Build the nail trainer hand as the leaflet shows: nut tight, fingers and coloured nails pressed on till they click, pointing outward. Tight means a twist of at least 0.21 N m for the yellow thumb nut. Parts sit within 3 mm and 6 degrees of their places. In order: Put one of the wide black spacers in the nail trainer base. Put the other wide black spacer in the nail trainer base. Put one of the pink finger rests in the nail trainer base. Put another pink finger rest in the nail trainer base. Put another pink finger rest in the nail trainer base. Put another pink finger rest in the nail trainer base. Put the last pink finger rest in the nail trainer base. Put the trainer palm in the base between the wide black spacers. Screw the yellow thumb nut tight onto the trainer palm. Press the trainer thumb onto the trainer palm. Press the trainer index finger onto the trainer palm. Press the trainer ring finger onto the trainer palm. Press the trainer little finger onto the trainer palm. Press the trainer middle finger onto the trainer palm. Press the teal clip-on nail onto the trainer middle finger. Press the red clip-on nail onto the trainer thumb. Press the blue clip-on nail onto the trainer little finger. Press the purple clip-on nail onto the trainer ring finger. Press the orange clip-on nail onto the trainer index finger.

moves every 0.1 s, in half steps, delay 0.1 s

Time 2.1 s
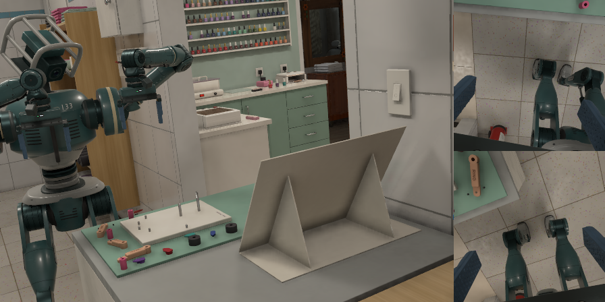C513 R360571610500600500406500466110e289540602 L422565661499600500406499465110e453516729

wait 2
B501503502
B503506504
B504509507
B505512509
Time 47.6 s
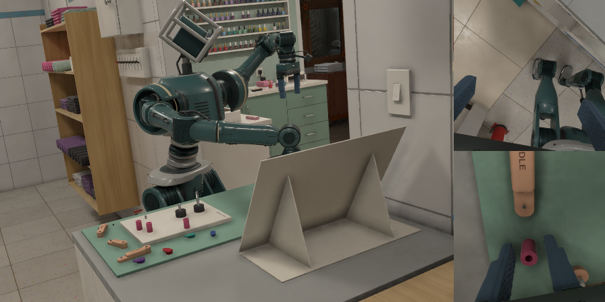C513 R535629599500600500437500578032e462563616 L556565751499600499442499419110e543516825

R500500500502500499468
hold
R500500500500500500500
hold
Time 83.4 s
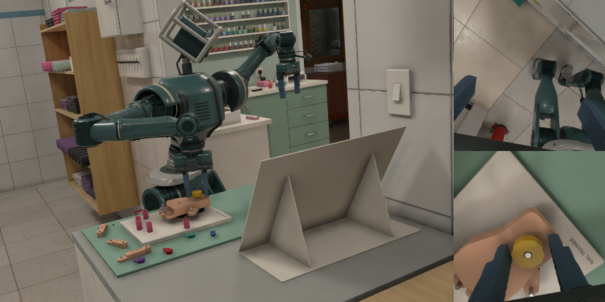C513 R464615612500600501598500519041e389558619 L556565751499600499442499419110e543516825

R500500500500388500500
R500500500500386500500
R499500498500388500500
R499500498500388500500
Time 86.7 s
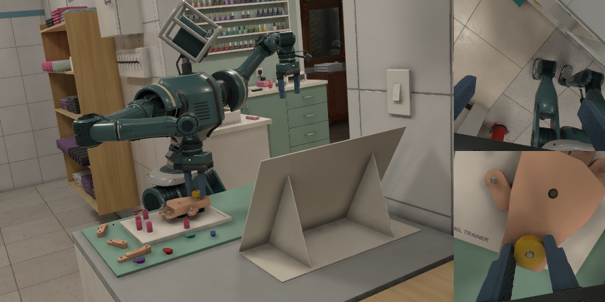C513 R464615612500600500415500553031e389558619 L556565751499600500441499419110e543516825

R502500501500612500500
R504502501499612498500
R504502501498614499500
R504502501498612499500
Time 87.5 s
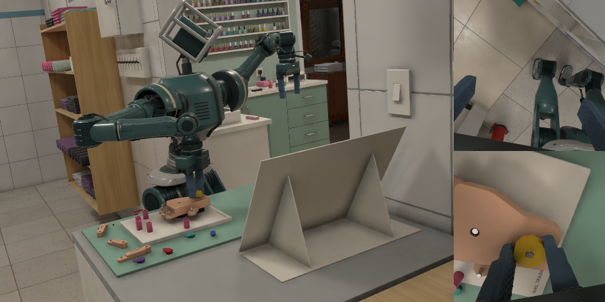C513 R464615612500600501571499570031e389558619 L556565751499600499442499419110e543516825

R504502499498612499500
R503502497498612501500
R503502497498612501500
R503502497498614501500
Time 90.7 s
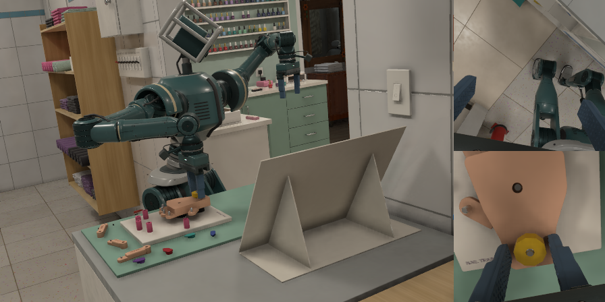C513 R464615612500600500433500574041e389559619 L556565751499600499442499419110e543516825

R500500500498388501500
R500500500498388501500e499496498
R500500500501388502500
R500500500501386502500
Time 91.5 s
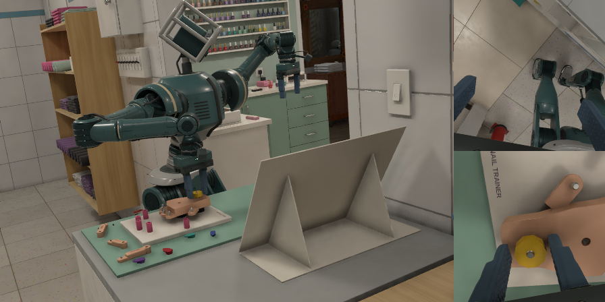C513 R464615612501600500427500431041e389558619 L556565751499600499442499419110e543515825

R500500500500436500500
R498500501500478500500
R500500500500496500500
hold
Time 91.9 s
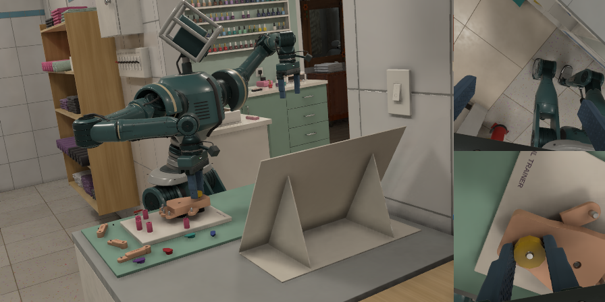C513 R464615612501600500459500409031e389558619 L556565751499600499442499419110e543515825

hold
R500500500500548500500
R500500500500594500500
R500500500500612500500
R501500502500612500500
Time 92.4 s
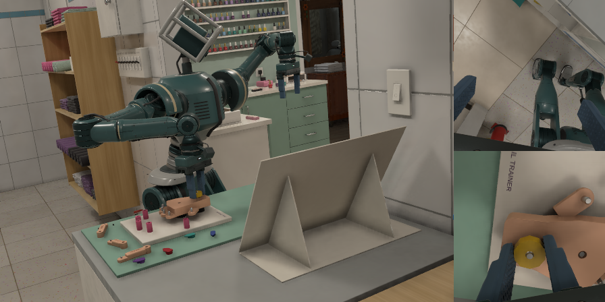C513 R464615612500600500431500428030e389559619 L556565751499600499442499419110e543515825

R501500502499612498500
R501500502499612498500
R501500502500612500500
R502500501499612498500
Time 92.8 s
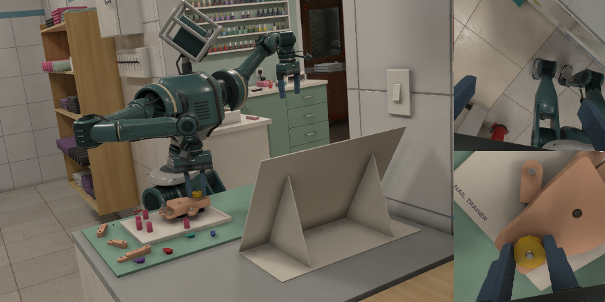C513 R464615612500600500401500514030e389559619 L556565751499600500442499419110e543515825

R503500503499612498500
R503500503499612498500
R504500501499612498500
R504500501498612499500
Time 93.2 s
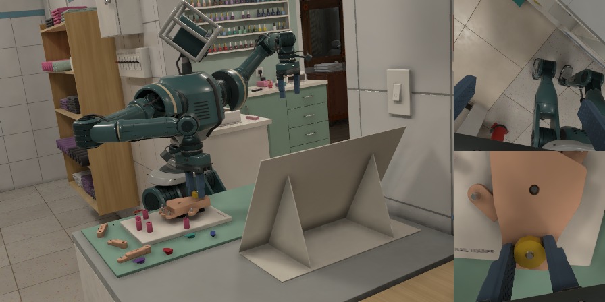C513 R464615612500600501445499584030e389559619 L556565751499600500441499419110e543515825

R504500501498612499500
R504500501498614499500
R504500501498614499500
R506500498498612499500
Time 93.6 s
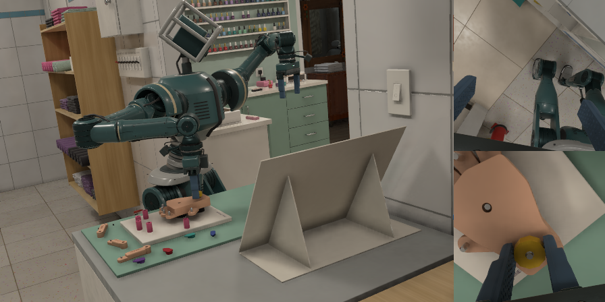C513 R464615612499600501526499596030e389559619 L556565751499600499442499419110e543515825

R506500498498612499500
R506500498498612499500
R503500497496612499500
R503500497496612501500
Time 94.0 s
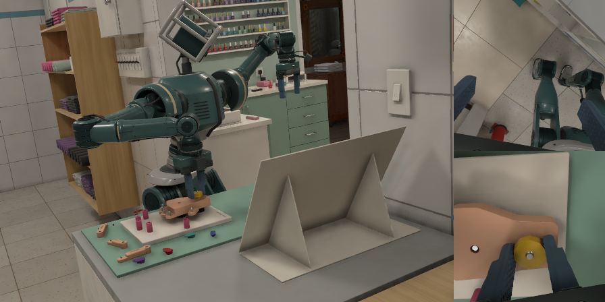C513 R464615612500600502589499545030e389559619 L556565751499600499442499419110e543515825

R503500497498614501500
R503500497498614501500
R503500497498612501500
R501500498498612501500
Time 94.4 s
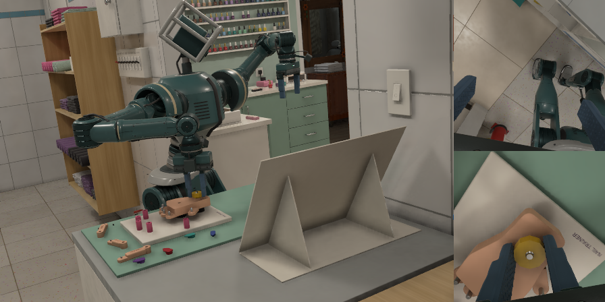C513 R464615612501600501593500462030e389559619 L556565751499600499442499419110e543515825

R501500498498614501500
R501500498498606501500
R499500498498564501500
R499500498500522500510
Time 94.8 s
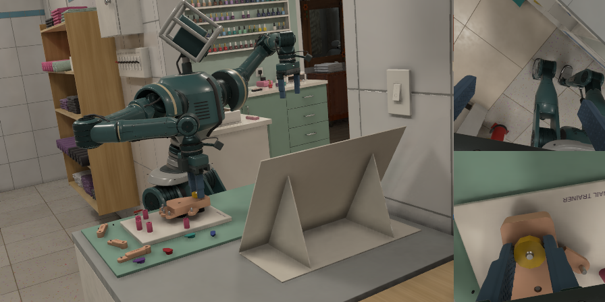C513 R464615612501600501540500408030e389559619 L556565751499600499442499419110e543515825

hold
hold
hold
R500500500500492500500
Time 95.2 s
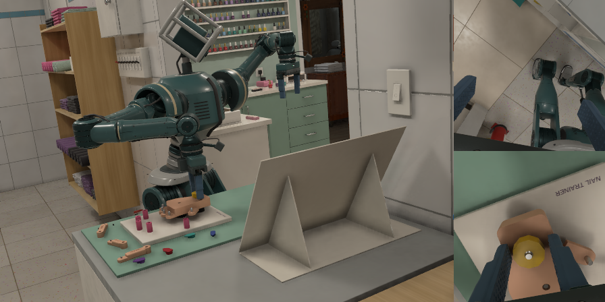C513 R464615612501600501536500407040e389559619 L556565751499600499442499419110e543515825

R500500500500454500500
R500500500500412500500
R500500500500392500500
R500500500500388500500
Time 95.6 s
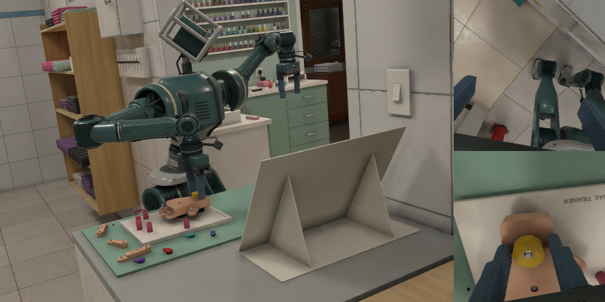C513 R464615612501600501572500431040e389559619 L556565751499600499442499419110e543515825

R500500500500388500500
R500500500500388500500
R500500500500388500500
R500500500498386501500
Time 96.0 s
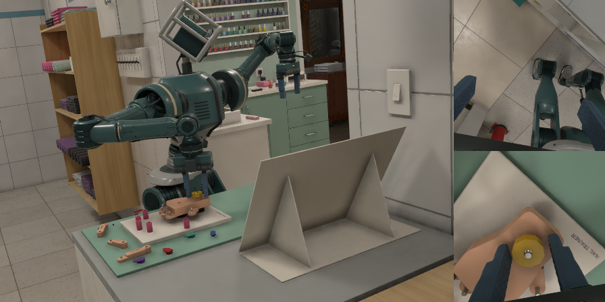C513 R464615612500600501600499508040e389559619 L556565751499600499442499419110e543515825

R500500500498386501500
R500500500500388500500
R500500500502388501500
R500500500501388502500
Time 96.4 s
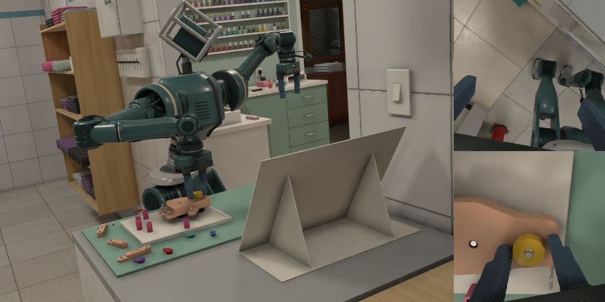C513 R464615612500600500559500580040e389560619 L556565751499600499442499419110e543515825

R500500500500388500500
R500500500500388500500
R500500500500390500500
R501500502500386500500
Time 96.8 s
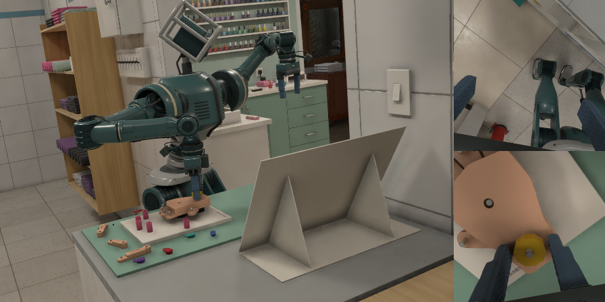C513 R464615612500600500490500600040e389560619 L556565751499600499442499419110e543515825

R500500500500386500500
R500500500501388502500
R500500500501388502500
R500500500500388500500
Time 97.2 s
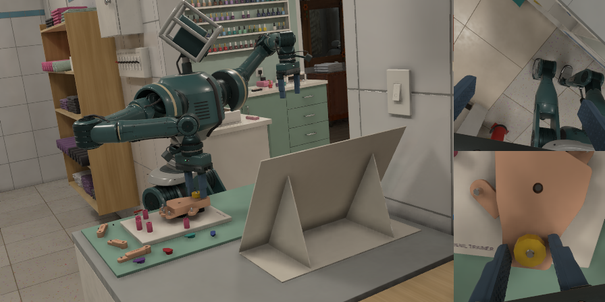C513 R464615612500600500413500549040e389560619 L556565751499600499442499419110e543515825

R500500500500388500500
R500500500501388502500
R500500500501388502500
R500500500501388502500
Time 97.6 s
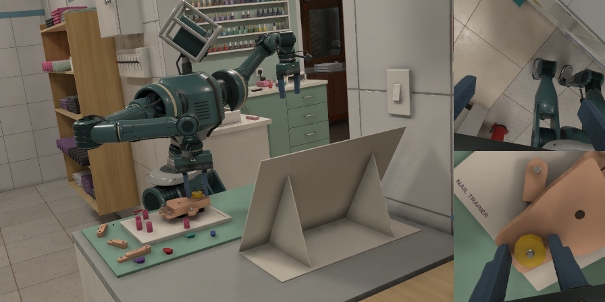C513 R464615612500600500405500468040e389559619 L556565751499600499442499419110e543515825

R500500500500388500500
R500500500502396499460
R500500500501434502500
hold
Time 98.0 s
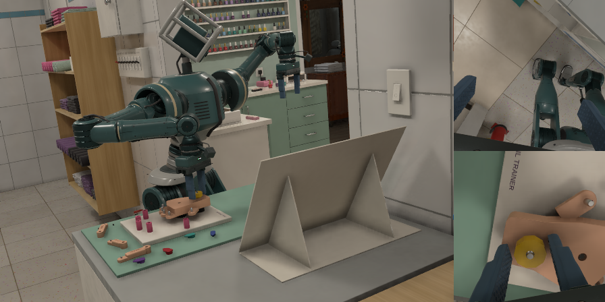C513 R464615612501600500455501411032e389559619 L556565751499600499442499419110e543515825

R500500500500496500500
hold
hold
R500502500500548500500
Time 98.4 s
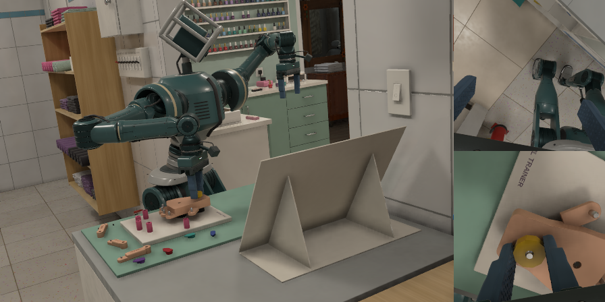C513 R464615612500600500459500409030e389559619 L556565751499600499442499419110e543515825

R500502500499594498500
R500502500499612498500
R500502500500612500500
R502502501500612500500
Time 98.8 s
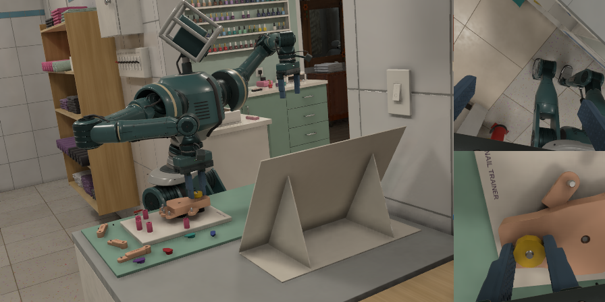C513 R464615612500600500412500453030e389559619 L556565751499600499442499419110e543515825

R502502501500614500500
R502502501500612500500
R502502501499612498500
R502502501499612498500
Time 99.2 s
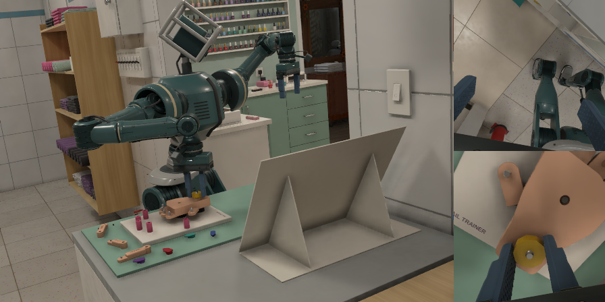C513 R464615612500600500406500535030e389560619 L556565751499600499441499419110e543515825

R502502501499612498500
R502502501499614498500
R504502501498612499500
R504502501498612499500
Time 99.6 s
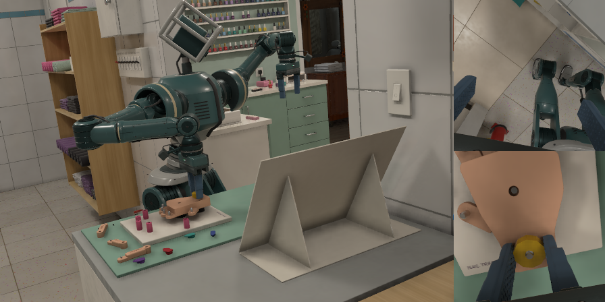C513 R464615612500600501474499597030e389560619 L556565751499600499442499419110e543515825

R504502499498612499500
R504502499499614498500
R504502499498612499500
R504502499498612499500
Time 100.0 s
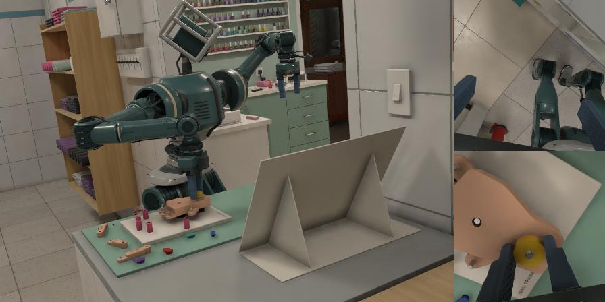C513 R464615612500600501555499584030e389560619 L556565751499600499442499419110e543515825

R504502499498612499500
R504502499498612499500
R504502499498612499500
R503502497498612501500
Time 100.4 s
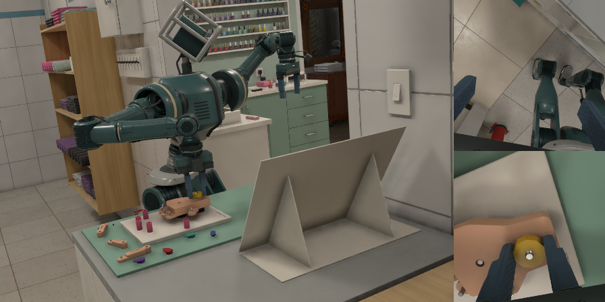C513 R464615612500600501599499514030e389560619 L556565751499600499442499419110e543515825

R501502498498612501500
R501502498498614501500
R501502498498612501500
R501502498500614500500
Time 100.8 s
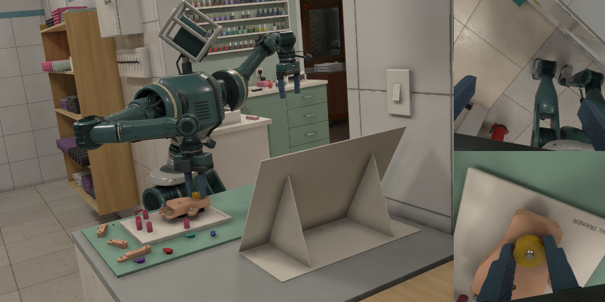C513 R464616612500600501576500436030e389560619 L556565751499600499442499419110e543515825

R501502498500606500500
R501502498500566500500
R502502499500524500511
hold
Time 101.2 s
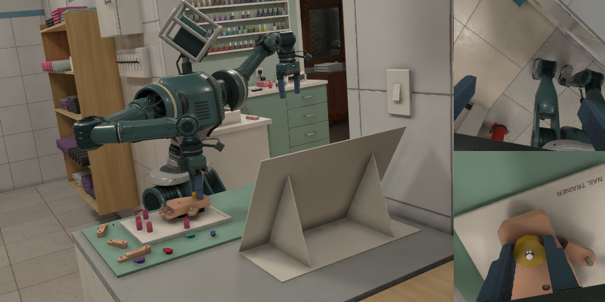C513 R464616612500600501535501406033e389560619 L556565751499600499442499419110e543515825

hold
hold
R500498500500492500500
R500500500500452500500
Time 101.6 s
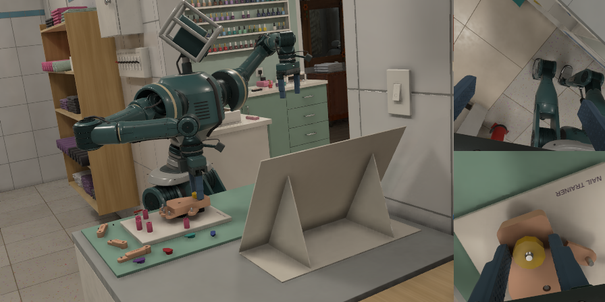C513 R464616612500600501536501407041e389560619 L556565751499600499442499419110e543515825

R500500500500410500500
R500500500500392500500
R500500500500388500500
R500500500500388500500
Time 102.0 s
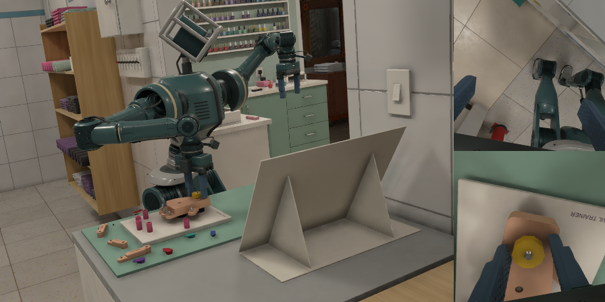C513 R464616612500600501585500448041e389560619 L556565751499600499442499419110e543515825

R500500500500388500500
R500500500500388500500
R500500500500388500500
R500500500500388500500
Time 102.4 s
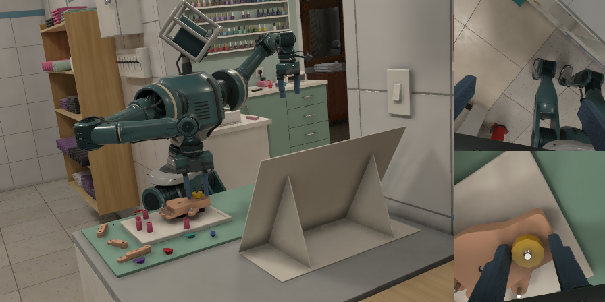C513 R464616612500600501592499539041e389560619 L556565751499600499442499419110e543515825

R500500500500388500500
R500500500500388500500
R498500501500388500500
R498500501501388502500
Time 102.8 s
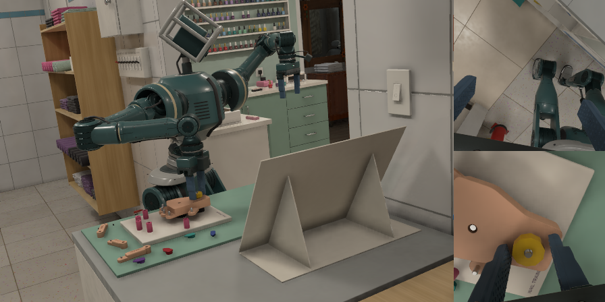C513 R464616612500600501531499595041e389560619 L556565751499600499442499419110e543515825

R500500500501388502500
R502500499500388500500
R499500498500388500500
R500500500500388500500
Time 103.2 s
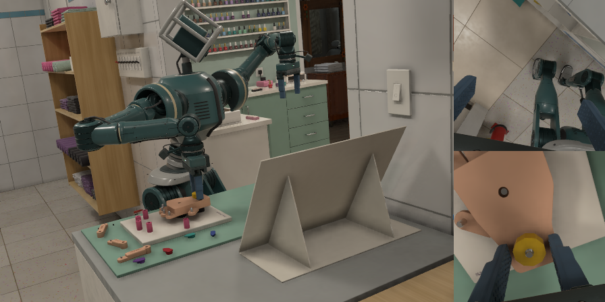C513 R464616612500600500450500586041e389561619 L556565751499600499442499419110e543515825

R500500500500388500500
R500500500500388500500
R500500500500388500500
R500500500501388502500
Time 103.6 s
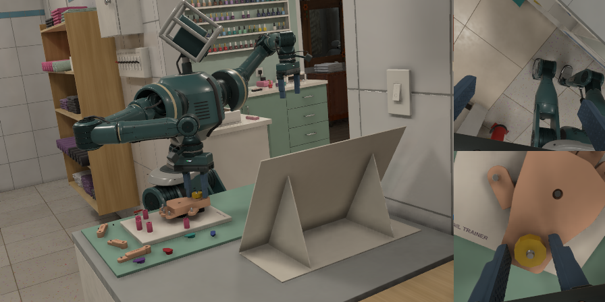C513 R464616612501600500402501520041e389560619 L556565751499600499442499419110e543515825

R500500500501388502500
R500500500500388500500
R500500500500388500500
R500500500501388502500
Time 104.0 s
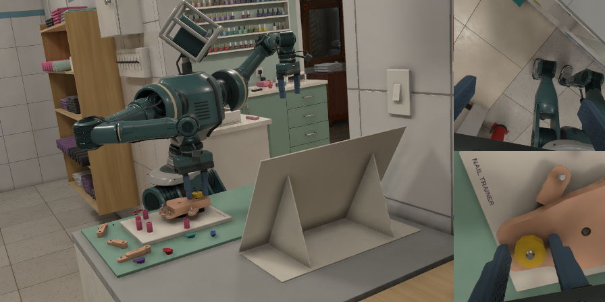C513 R464616612501600500420501440041e389560619 L556565751499600499442499419110e543515825

R500500500501396502460
R500500500500436500500
R500500500500476500500
hold
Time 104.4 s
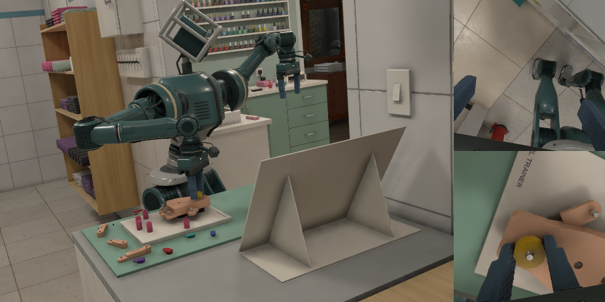C513 R464616612500600500459500409030e389560619 L556565751499600499442499419110e543515825

hold
hold
R500500500500544500500
R500500500500590500500
R500500500499606498500
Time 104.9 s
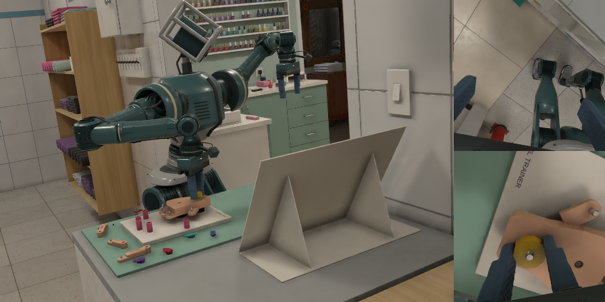C513 R464616612500600500440500420030e389561619 L556565751499600499442499419110e543515825

R500500500499606498500
R501500502500606500500
R501500502500608500500
R502500501499606498500
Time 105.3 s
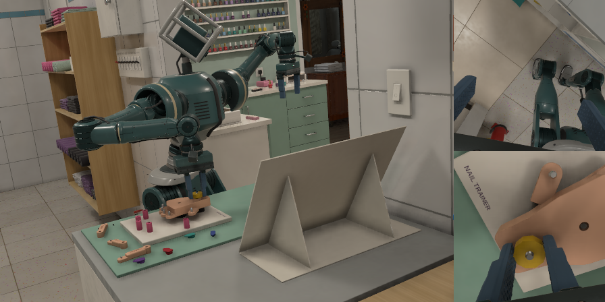C513 R464616612500600500401500488030e389561619 L556565751499600500441499419110e543515825

R502500501499606498500
R502500501499606498500
R502500501499606498500
R502500501499608498500e499494498
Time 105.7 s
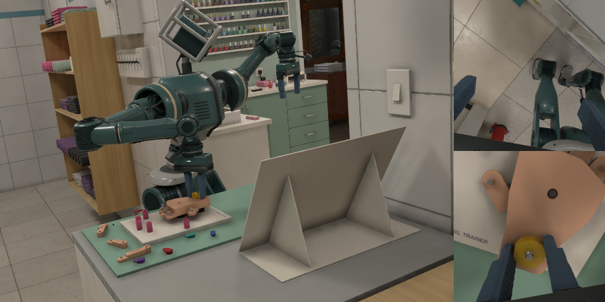C513 R464616612500600500422500563030e389561619 L556565751499600500441499419110e543515825

R502500501499606498500
R504500501499606498500
R504500501498606499500
R504500499498608499500
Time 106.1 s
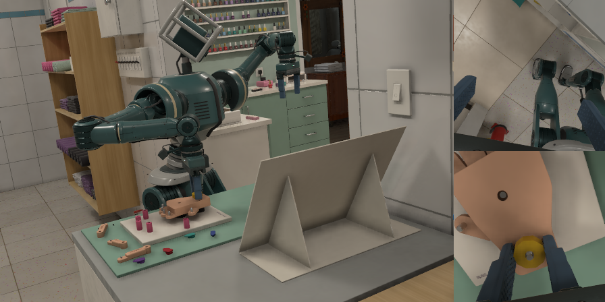C513 R464616612500600501491499600030e389560619 L556565751499600499441499419110e543515825

R504500499498606499500
R504500499498606499500
R504500499498608499500
R504500499498608499500
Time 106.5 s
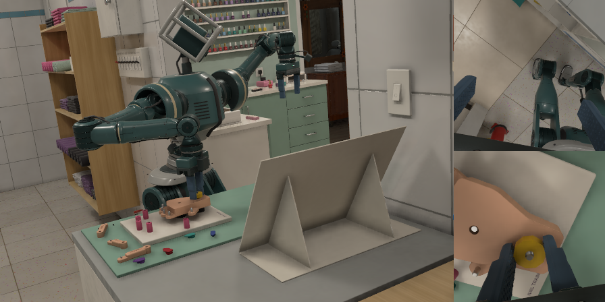C513 R464616612500600501565499576030e389560619 L556565751499600499442499419110e543515825

R500500500500600500500
R501500502500564500500
hold
hold
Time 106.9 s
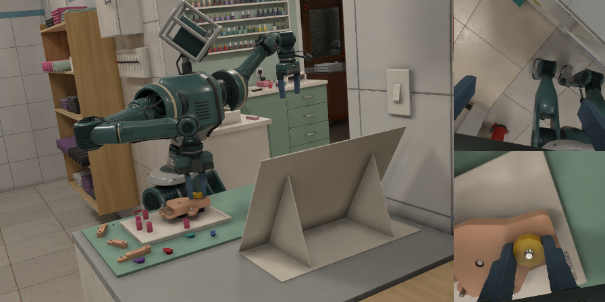C513 R464616612500600501596500529029e389560619 L556565751499600500442499419110e543515825

R502500501500504500500
hold
R502500501500504500512
hold
hold
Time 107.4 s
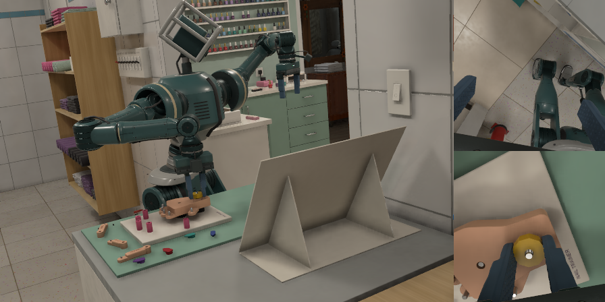C513 R464616612500600501596500527036e389561619 L556565751499600499442499419110e543515825

hold
R498498501
R498486501
R500470500
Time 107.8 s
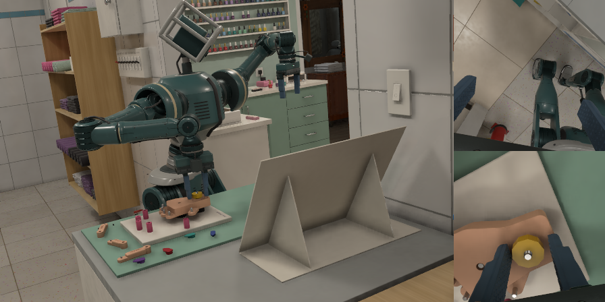C513 R464615612500600501596500527040e389560619 L556565751499600499442499419110e543515825

R501450502500498500500
R508438508500490500500
R534456532500462500500e542534480
R560484558500432500500
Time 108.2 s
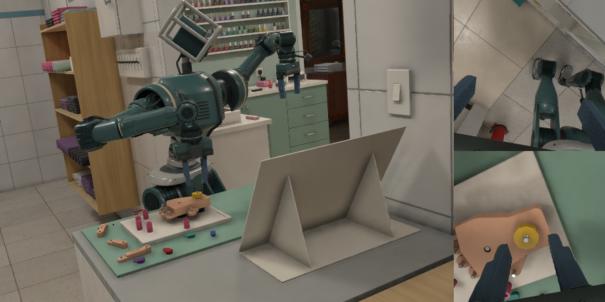C513 R467604615501600501592499539040e393563617 L556565751499600499442499419110e543515825

R576508572500416500500e598562470
R582520579500410500497e601542474
R583524580500408500500e599512476
R583526580500408500500e603500481
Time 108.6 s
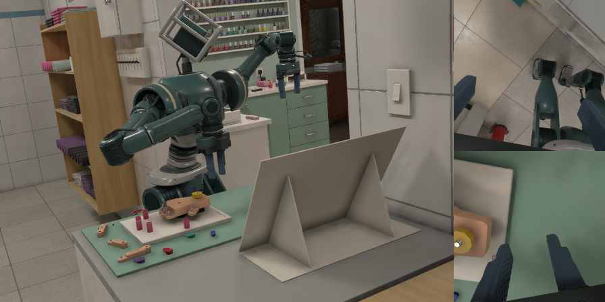C513 R485607632500600500548500588037e415572611 L556565751500600500442499419110e543515825

R582526577500410500500e605500489
R582526579502410499500e610496498
R583524580502410499500e610498506
R581524579499410498500e609506517
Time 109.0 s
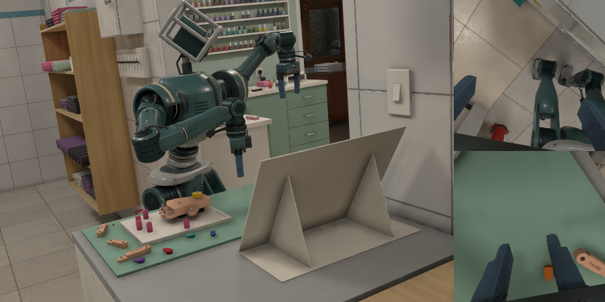C513 R502612649499600500481500598037e439572610 L556565751500600500442499419110e543515825

R575528572501416498500
R566530564502426499500
R549526547502448499500
R528520525499470498500
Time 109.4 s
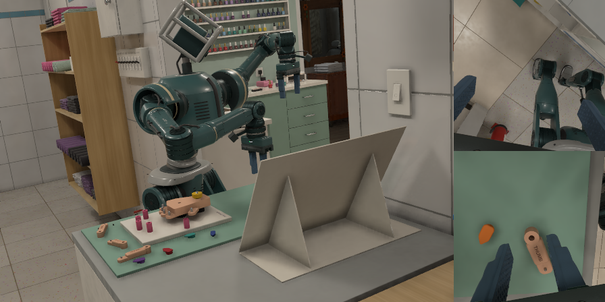C513 R515618663500600500436500577037e455574615 L556565751499600500442499419110e543515825

R511512509499486498500
R503504503
hold
hold
R500508500
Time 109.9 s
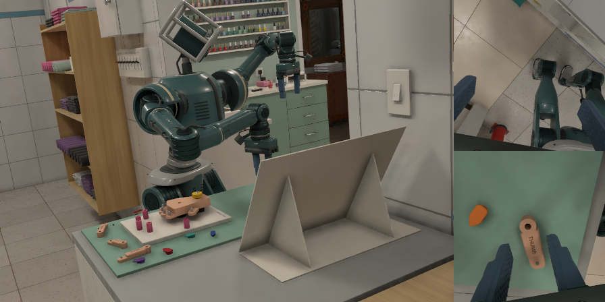C513 R517620665501600500429500570037e460575617 L556565751499600499442499419110e543515825

R500520500
R498532501
R499538502
R501534502
